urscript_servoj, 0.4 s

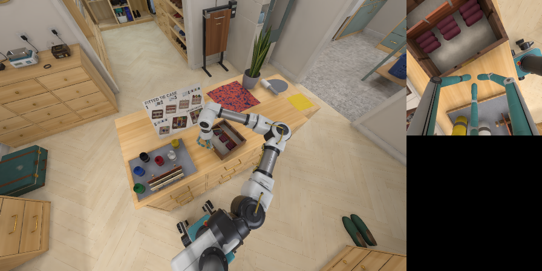R joints 111 68 -96 108 -84 96 98, 471 -306 82, 0 -2 -100, -52 85 -2, 18, tips 0 -16 199, 13 8 200, -13 8 200. Torso joints 274. Camera 122 -49 923, 43 -29 -85, -56 -83 0
servoj([1.9287, 1.1909, -1.6816, 1.8886, -1.4643, 1.6742, 1.7166])
rq_move(229)
set_thumb([0.000, -0.016, 0.199])
set_index([0.013, 0.008, 0.200])
set_middle([-0.013, 0.008, 0.200])
set_torso([0.274])

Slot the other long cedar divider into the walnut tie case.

servoj([1.8822, 0.9348, -1.6335, 1.9289, -1.4299, 1.6321, 1.6679])
rq_move(228)
set_thumb([0.000, -0.015, 0.199])
set_middle([-0.013, 0.008, 0.199])
